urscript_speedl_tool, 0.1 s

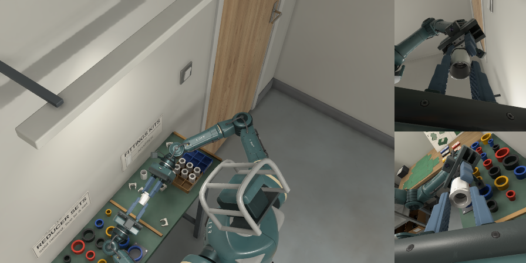R -78 1546 888, -52 34 -79, -71 34 61, 30. L -103 1566 851, 52 -33 78, -82 -44 36, 29. Base. Camera 1764, 6 78 62, 100 -8 0

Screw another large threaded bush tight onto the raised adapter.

speedl(in_tool([0.003, 0.004, -0.003, -0.03, -0.01, 1.48]), a=5) # right
rq_move(197) # right
speedl(in_tool([-0.003, 0.003, -0.002, 0.04, 0.03, 1.50]), a=5) # left
rq_move(199) # left
set_base([0.000, 0.000, 0.00])
